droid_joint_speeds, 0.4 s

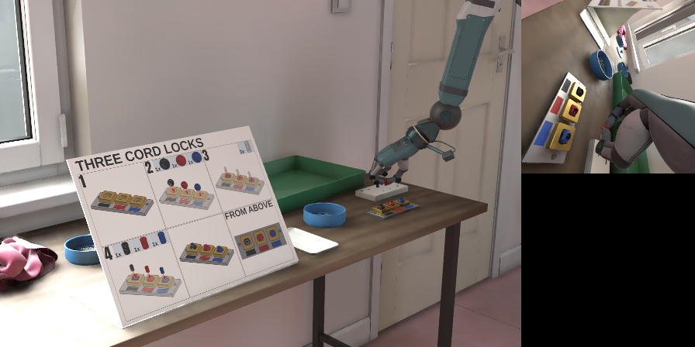R joints 1 41 127 -34 -34, 565 -13 55, 23 -34 -91, 90 44 6, 0, tips 17 33 106, 19 54 107, 7 43 71. Torso joints 605. Base. Camera 551 1752 563, 18 -95 -27, -98 -18 0

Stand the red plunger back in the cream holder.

[0.26, 0.28, -0.20, -0.43, -0.71, 1.00, 0.000, 0.000, 0.000, 0.000, 0.000, 0.000, 0.000, 0.000, 0.000, 0.000, 0.000, 0.000, 0.000]
